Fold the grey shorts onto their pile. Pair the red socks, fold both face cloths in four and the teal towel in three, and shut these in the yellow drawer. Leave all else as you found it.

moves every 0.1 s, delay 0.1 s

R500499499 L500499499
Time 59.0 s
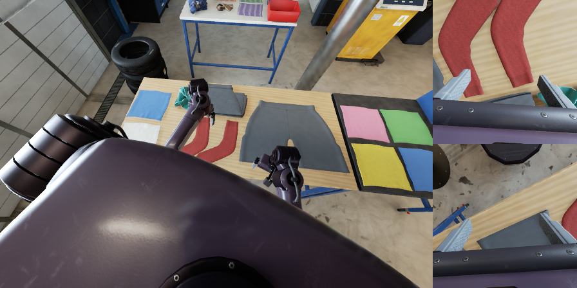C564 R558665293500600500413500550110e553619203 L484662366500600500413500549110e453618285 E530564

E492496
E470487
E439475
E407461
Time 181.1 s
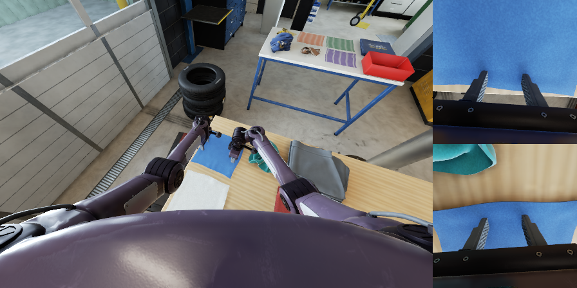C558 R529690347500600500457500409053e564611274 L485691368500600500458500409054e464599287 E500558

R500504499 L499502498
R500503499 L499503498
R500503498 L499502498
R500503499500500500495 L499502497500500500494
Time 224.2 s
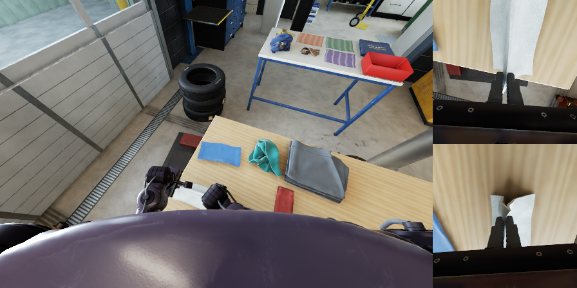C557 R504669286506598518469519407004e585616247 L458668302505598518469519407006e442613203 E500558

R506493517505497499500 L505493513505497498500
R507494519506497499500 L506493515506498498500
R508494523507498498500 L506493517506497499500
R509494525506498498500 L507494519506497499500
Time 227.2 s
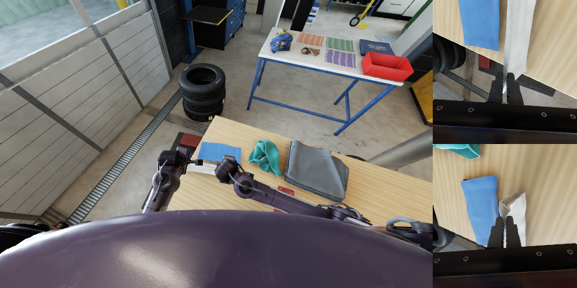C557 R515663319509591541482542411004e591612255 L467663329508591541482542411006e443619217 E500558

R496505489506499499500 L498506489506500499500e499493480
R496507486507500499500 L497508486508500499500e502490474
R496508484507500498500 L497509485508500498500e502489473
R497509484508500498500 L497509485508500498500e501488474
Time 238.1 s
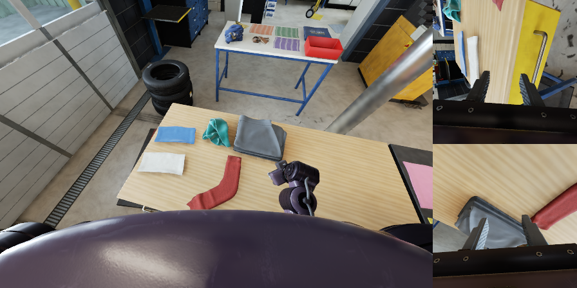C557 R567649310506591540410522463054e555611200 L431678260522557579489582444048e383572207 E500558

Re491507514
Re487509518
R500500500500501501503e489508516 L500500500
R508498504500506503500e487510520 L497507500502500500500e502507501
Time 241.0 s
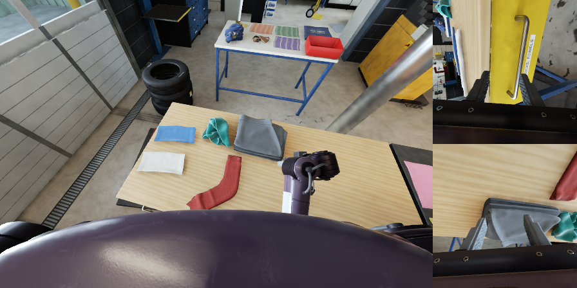C557 R580645318500591542400500500060e547620225 L425696261522550584487587452048e393587204 E500558

L502511501500500500495
L502517503
L502521506500500500490
L503522508
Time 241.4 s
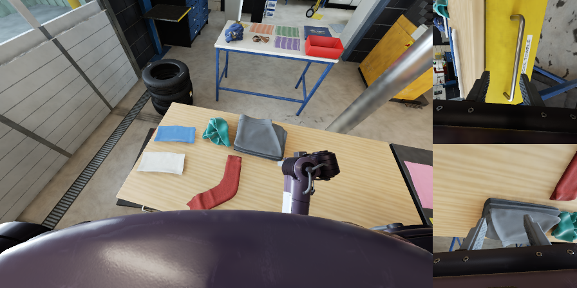C557 R580645318500591542400500500060e547620225 L425702262523550584487587452048e398593204 E500558

L504520510500500500493
L504517511
L504515513
L505513516
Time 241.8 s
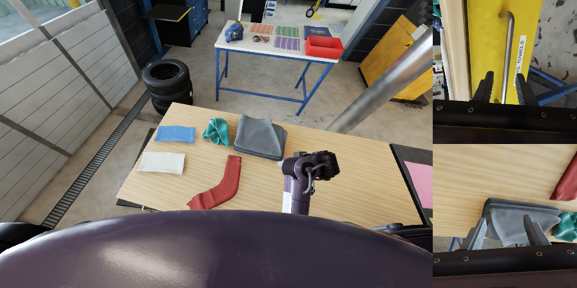C557 R580645318500591542400500500060e547620225 L427711267523550584487587452036e404600206 E500558

L506511519
L505507517
L503504512
L502502505
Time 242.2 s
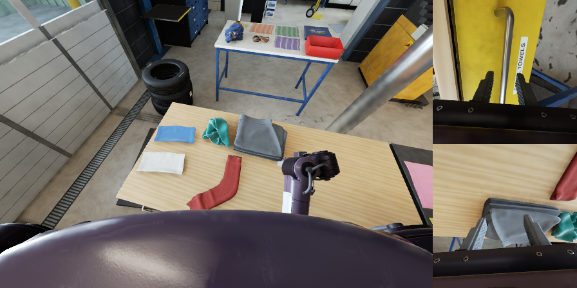C557 R580645318500591542400500500060e546620225 L428715274523550584487587452036e406604210 E500558

hold
hold
L501499500
L501499500500500500482
hold
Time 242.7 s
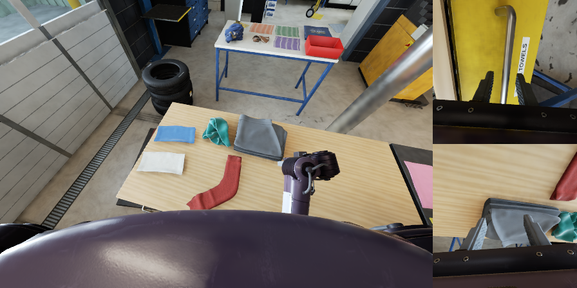C557 R580645318500591542400500500060e546620225 L429715275523550584487587452036e407604210 E500558

L501500499500500501464
hold
L501499499500501500500
hold
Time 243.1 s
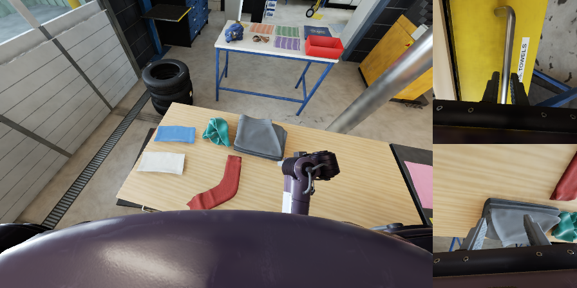C557 R580645318500591542400500500060e546620225 L429715275523550583487586451012e406604210 E500558

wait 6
L501498500
hold
hold
L500498497
L499498493
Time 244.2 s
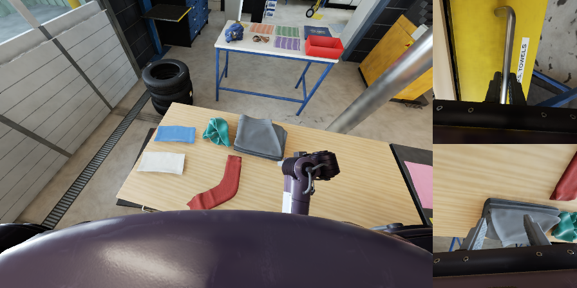C557 R580645318500591542400500500060e547620225 L429715275523551583487586451012e406604210 E500558

L497498486
L495498478
L494498473
L493498472
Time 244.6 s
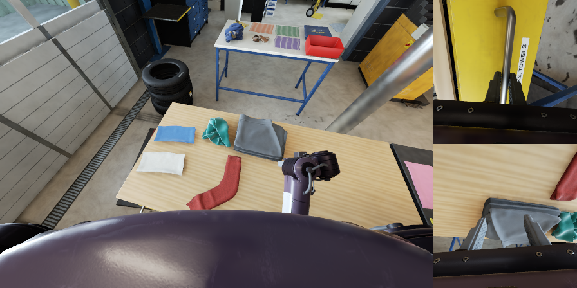C557 R580645317500591542400500500060e547620224 L427715268523550583487586451012e408603207 E500558

L494498474
L494498475
R501500500 L493498475
L493498473
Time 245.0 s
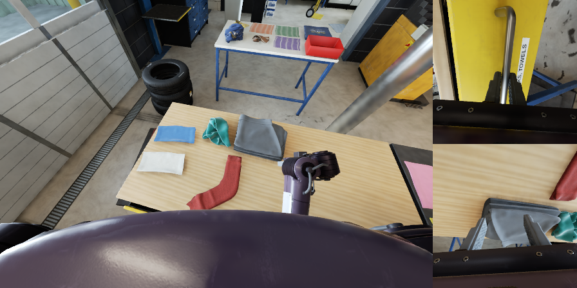C557 R580645318500591542400500500060e547620225 L425715259523550583487587452012e410603203 E500558

L493498473501500501500
L493498474
L493498474
L493498474
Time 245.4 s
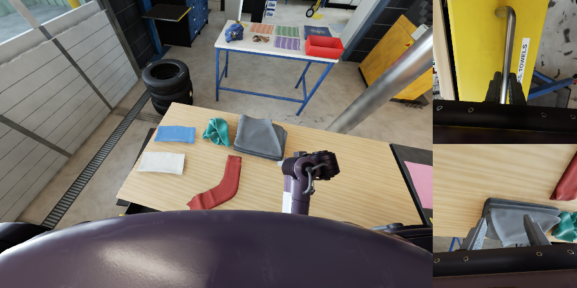C557 R580645318500591542400500500060e547620225 L422715249523549584488587452012e414603200 E500558

L492498474
L492498474
L492498474
L492498474
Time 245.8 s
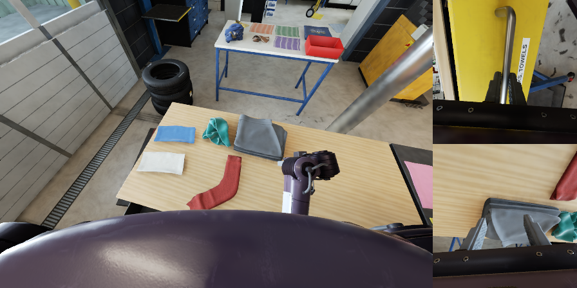C557 R580645318500591542400500500060e547620225 L420715240524549584488587452012e418604198 E500558

L492498473
L492498473
L492498476
L493498481
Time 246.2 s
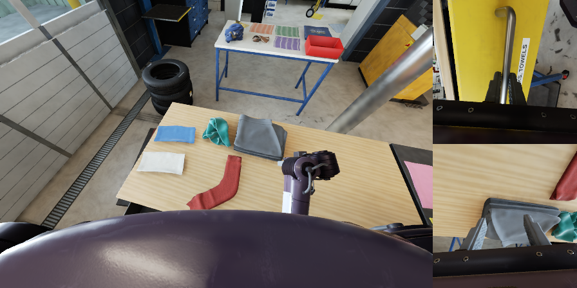C557 R580645318500591542400500500060e547620225 L417715230524549584488587453012e424606198 E500558

L495498487
hold
hold
hold
L497498495
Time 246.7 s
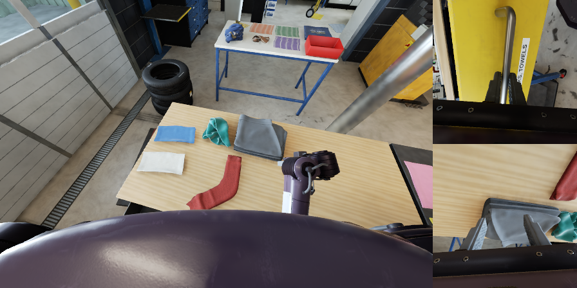C557 R580645318500591542400500500060e546620225 L417715228524549584488587452012e425607198 E500558

L496498493499500502500
L496498491
L495498490498500502500
L495498490
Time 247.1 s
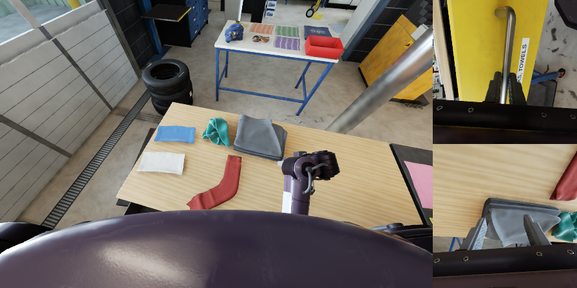C557 R580645318500591542400500500060e546620225 L416715226523551583487586451012e424606198 E500558

L495498489498500502500
L496498490
L496498490498500502500
L496498491
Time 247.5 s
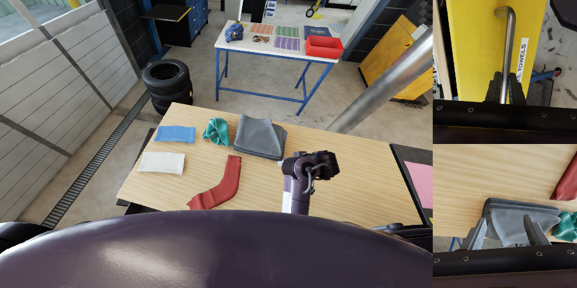C557 R580645318500591542400500500060e547620225 L416715224523553582487585449012e424605197 E500558

L495498490498500502500
L495498490498500502500
L495498490498500502500
L495498490498500502500
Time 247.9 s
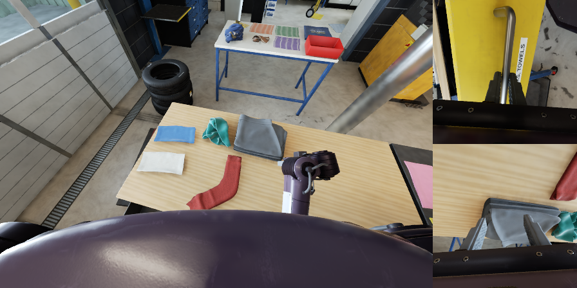C557 R580645318500591542400500500060e546620225 L415715221523554581486584447012e423604196 E500558

L495498490498500502500
L495498490498500502500
L495499490498500502500
L495499490498500502500
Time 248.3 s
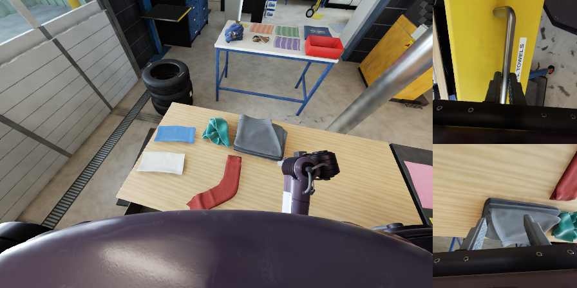C557 R580645318500591542400500500060e546620225 L414716219523556579486583446012e423604195 E500558

L495499489498500502500
L495499489498500502500
L495499490498500503500
L495499490497500503500
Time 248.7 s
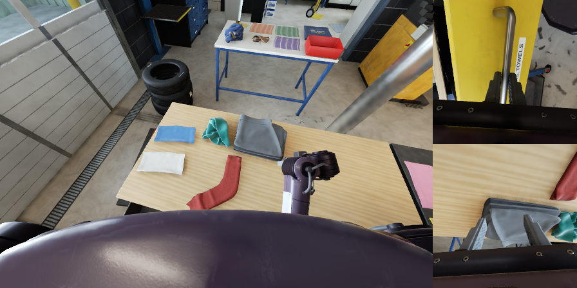C557 R580646318500591542400500500060e546620225 L413716216522558578485581444012e423603195 E500558

L495499490
L495499490498499502500
L495499490498499502500
L495499490498500502500
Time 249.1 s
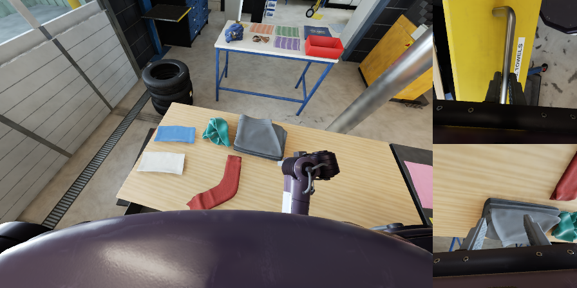C557 R579645318500591542400500500060e546620225 L413716213522560577485580442012e422602194 E500558

L495499490498500503500
L495499490497500503500
L495499490
L495499490498500502500
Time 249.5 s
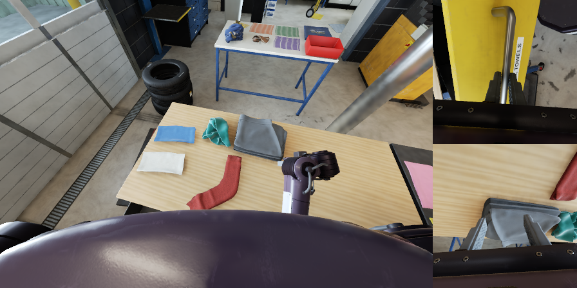C557 R580645318500591542400500500060e546620225 L412716211521562575484578440012e422601193 E500558

L495499490498500502500
L495499490497500502500
L495499490
L495499490498500503500
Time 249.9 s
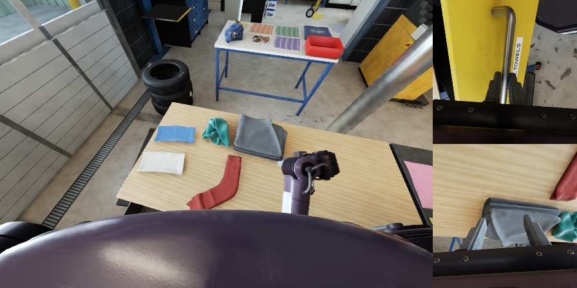C557 R580645318500591542400500500060e546620225 L411716208521564574484577438012e422601192 E500558

L495499490498500503500
L495499490497500503500
L495499490
L494499490498500502500
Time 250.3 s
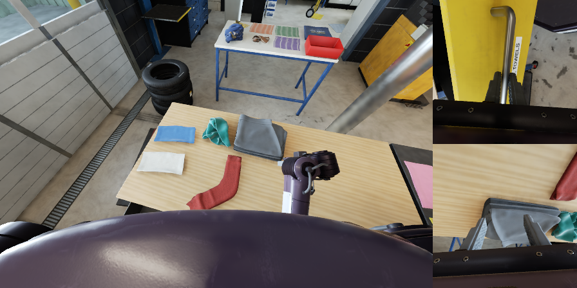C557 R580645318500591542400500500060e546620225 L411716206520566572483575436012e421600192 E500558

L495499490498500502500
L494500490497500503500
L494500489
L494500490498500503500
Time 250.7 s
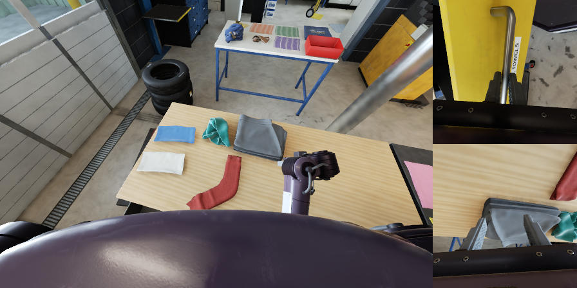C557 R579646318500591542400500500060e546620225 L410716203520567571483574435012e421600191 E500558

L495500491497500503500
L495500490
L494500490498500503500
L494500490497500503500e500500499
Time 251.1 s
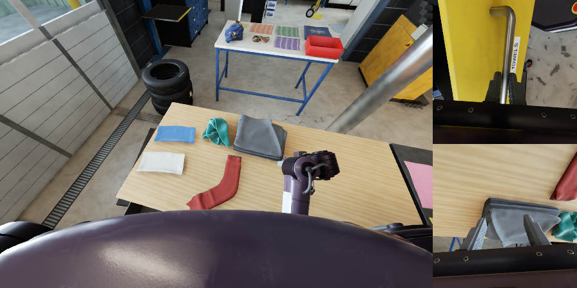C557 R579645318500591542400500500060e546620225 L409716201519569570482572433012e421599191 E500558

L494500491
L494500491498500503500
L495500491497500503500
L494500490
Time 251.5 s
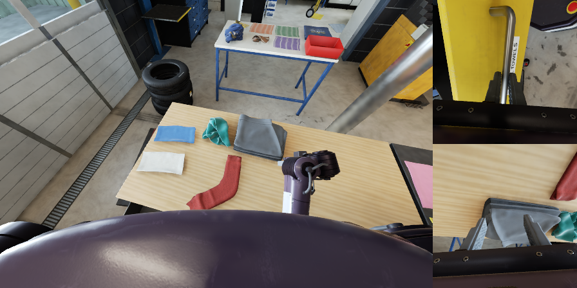C557 R579645318500591542400500500060e547620225 L409715199519571568482570431012e421599191 E500558

L494500490498500502500
L494500491497500503500
L494500491
L494500490497500503500
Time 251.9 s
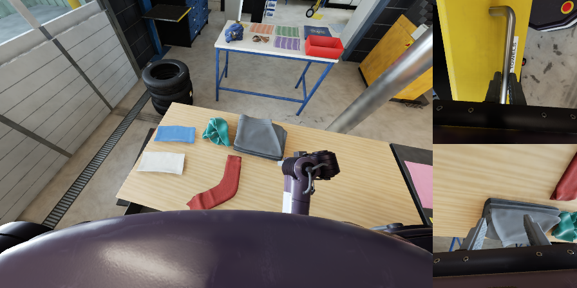C557 R579645318500591542400500500060e547620225 L408715196518573566481569430012e421599190 E500558

L494500491
hold
hold
hold
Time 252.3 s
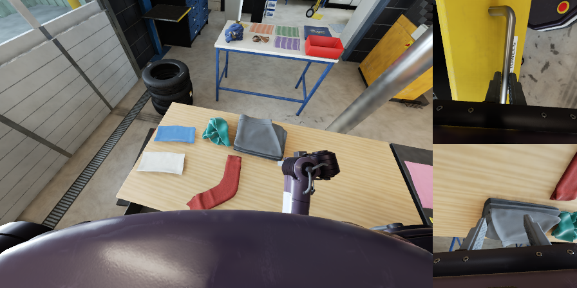C557 R579645318500591542400500500060e547620225 L408715195518573565481568429012e421599190 E500558

L500500500500500500500
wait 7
L500500500500500500510
hold
L500500500500500500515
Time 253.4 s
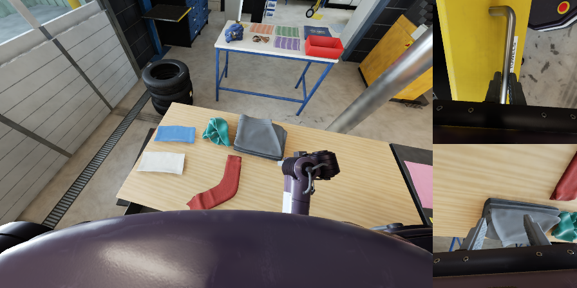C557 R579645318500591542400500500060e547620225 L408715195518573566482568429012e421599190 E500558

hold
L501499500
hold
hold
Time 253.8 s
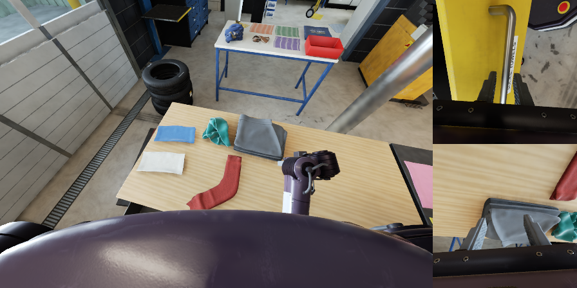C557 R580645318500591542400500500060e547620225 L408715195518573566482568429027e421598190 E500558

hold
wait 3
L496495491499501502500
L493489483499501503504
L493481481
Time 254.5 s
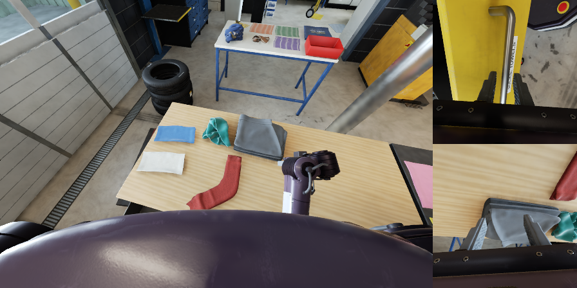C557 R580645318500591542400500500060e547620225 L406713191517574565479567429027e421597188 E500558

L496475484499500501512
L498469492497501502500e466463489
L503464499495502502515e450455498
L507460501494501502500e447452507
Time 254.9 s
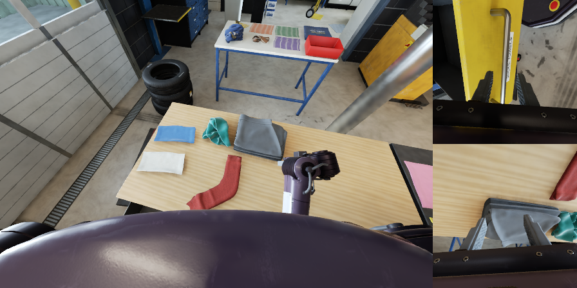C557 R580645318500591542400500500060e547620226 L405700187516578561477563426046e406581185 E500558

L509462503494501503505e453463519
L510470504494501503500e462477526
L509477505493501502500e469484528
L510482507492501502500e474486527
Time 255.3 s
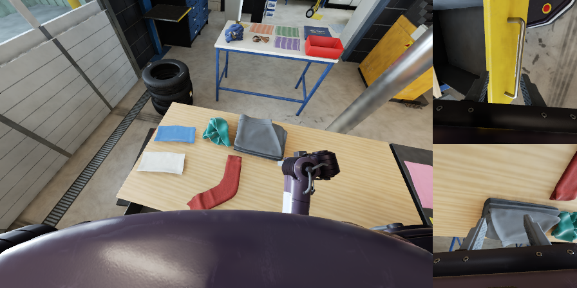C557 R580645318500591542400500500060e548620225 L409687188513584553474555421051e389568195 E500558

L511485510492501503504e477488529
L512487513491501503500e479491531
L512487517491501503500e481492533
L514488520491501503500e483492534
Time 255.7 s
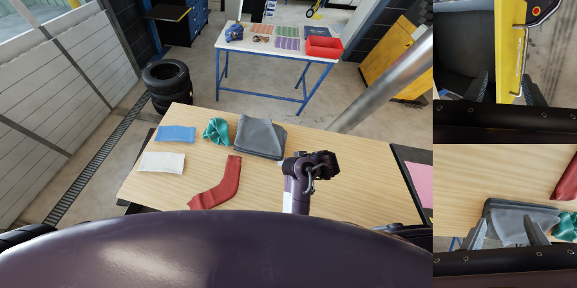C557 R580645318500591542400500500060e547620225 L414680194510591539470540414055e379564209 E500558

L515489523491501502503e486493533
L516490526491501502500e488494534
L516490528491501503500e490492532
L517491531491501503500
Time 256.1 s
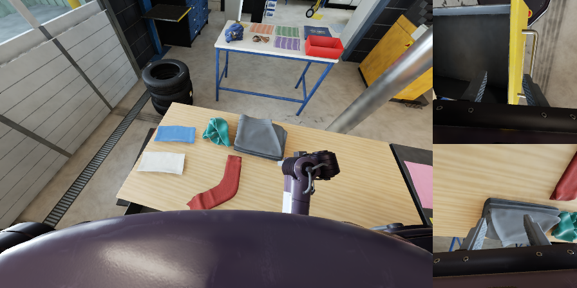C557 R580645318500591542400500500060e547620225 L419676204507596527468528410058e374560223 E500558

L519493533490501502504
L520494537490501502500
L520495539491501503500
L520496538491501503500
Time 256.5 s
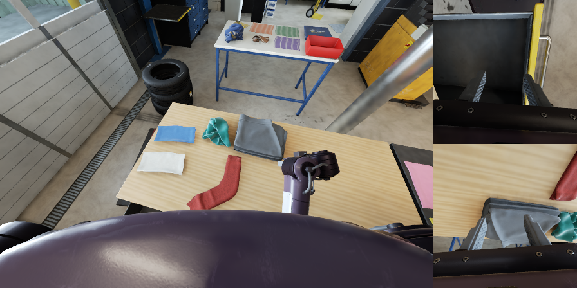C557 R580645318500591542400500500060e547620225 L427673219503599512466513407062e372555232 E500558

L521497537491501502500
L518497533493501502500
L513498527495500501503
L508499516497500501500
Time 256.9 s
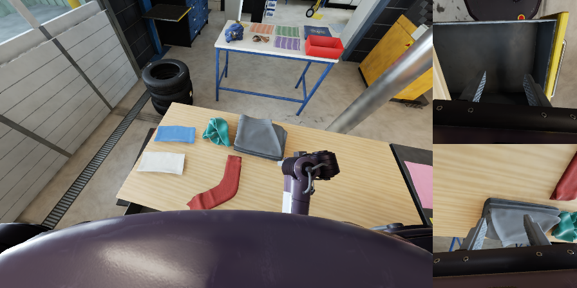C557 R580645318500591542400500500060e547620225 L436672236499600500464500407062e371555236 E500558

hold
hold
hold
L501500499
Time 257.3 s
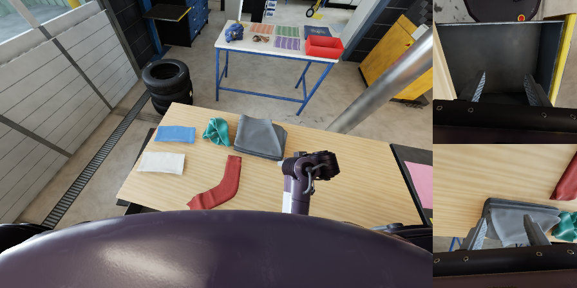C557 R580645318500591542400500500060e547620225 L436672238498600499464499407065e371556236 E500558

hold
hold
hold
hold
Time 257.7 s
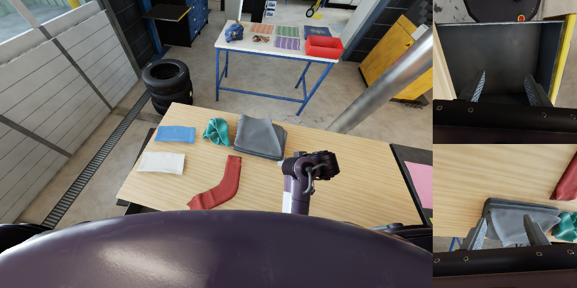C557 R580645318500591542400500500060e547620225 L437672238499600499464499407065e371556236 E500558

hold
hold
L501500499
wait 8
Re504501502
Re509502503
Re511503504
